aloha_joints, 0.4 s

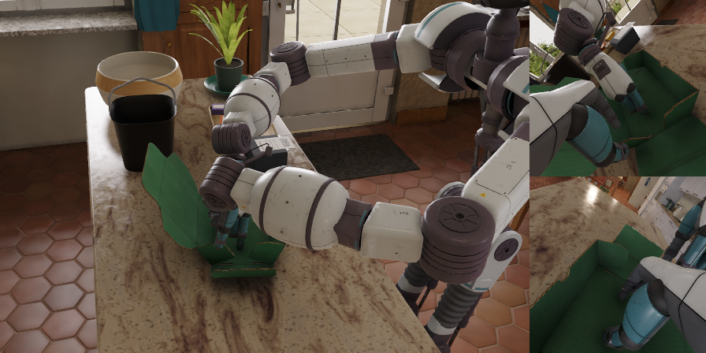R joints 75 41 -83 96 89 -51 -27, 647 -41 23, 0 0 -100, 25 97 0, 38, tips 23 18 154, 21 98 154, 9 55 93. L joints 85 35 -84 81 109 -63 -65, 722 47 105, 14 -2 -99, 20 98 1, 17, tips 21 -32 154, 23 -84 155, 9 -54 93. Torso joints 569. Base. Camera 947 1042 938, -27 -79 -55, -95 30 3
[1.477, 0.605, -1.460, 1.418, 1.901, -1.095, -1.140, 0.14, 0.021, -0.032, 0.154, 0.023, -0.084, 0.155, 0.009, -0.054, 0.093, 1.311, 0.713, -1.444, 1.675, 1.562, -0.889, -0.474, 0.32, 0.023, 0.018, 0.154, 0.021, 0.098, 0.154, 0.009, 0.055, 0.093, 0.569, 0.000, 0.000, 0.000]

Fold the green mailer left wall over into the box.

[1.454, 0.595, -1.479, 1.396, 1.895, -1.059, -1.171, 0.05, 0.021, -0.040, 0.154, 0.023, -0.077, 0.155, 0.009, -0.054, 0.094, 1.297, 0.712, -1.449, 1.662, 1.553, -0.872, -0.492, 0.20, 0.021, 0.022, 0.154, 0.022, 0.096, 0.154, 0.009, 0.054, 0.093, 0.567, 0.000, 0.000, 0.000]
